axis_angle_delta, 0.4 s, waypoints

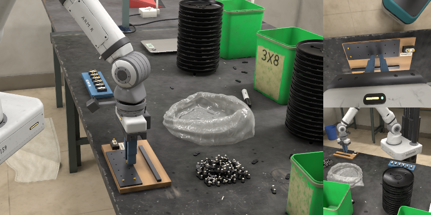R 556 -71 795, 0 0 -100, -59 81 0, 14. Camera 919 -1003 1385, -27 87 -42, 95 31 3

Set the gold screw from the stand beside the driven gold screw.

position: 0.0 0.0 0.4; rotation: 0.01 0.02 -1.00 0.8; gripper: 1.2
